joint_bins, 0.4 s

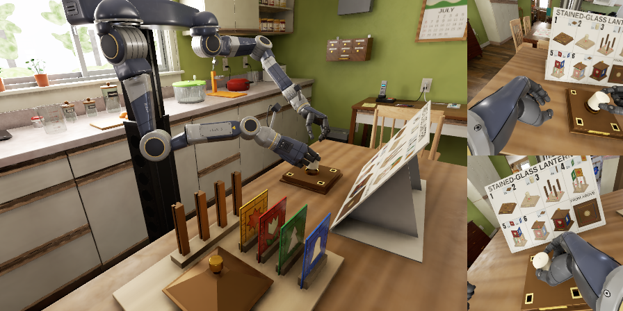R joints -4 17 -34 77 -24 -35 105, 576 66 84, 41 71 -58, 86 -50 0, 20, tips 15 22 124, 16 70 125, 6 44 70, -10 40 62, -19 35 60. L joints 63 82 -129 84 40 5 100, 551 244 98, 15 -66 -73, -98 -22 1, 16, tips 15 -31 124, 21 -62 126, 4 -62 125, -12 -63 122, -28 -65 109. Torso joints 699. Base. Camera 751 -760 439, -47 80 -39, 87 49 -5

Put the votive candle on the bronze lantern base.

129 128 128 128 129 129 126 15 128 128 128 128 128 128 128 128 128 128 128 128 128 128 128 128 128 128 128 128 128 128 42 128 128 128 128 128 128 128 128 128 128 128 128 128 128 128 128 128 128 128
